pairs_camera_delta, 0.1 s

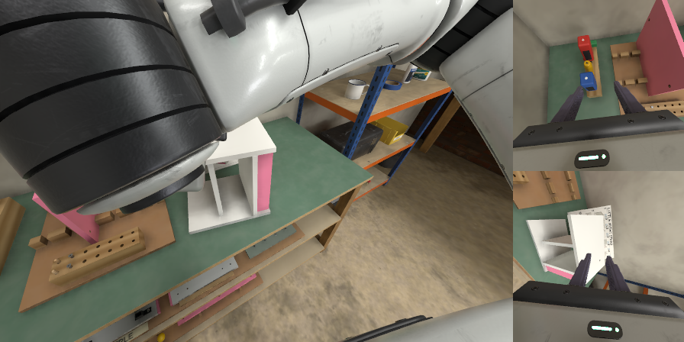R -102 -78 317, -19 -22 96, 6 -98 -21, 36. L -722 116 334, -28 28 92, 86 -35 37, 75. Base. Head -15 43. Camera 586, 0 -73 -69

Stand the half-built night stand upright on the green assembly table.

R: position x=-31 y=+27 z=+23 rotation rx=+8.6 ry=-1.7 rz=-3.6 | L: position x=+51 y=-17 z=-6 rotation rx=-0.9 ry=+0.5 rz=-0.1 | base forward=+0 left=+0 turn_left=+0.0
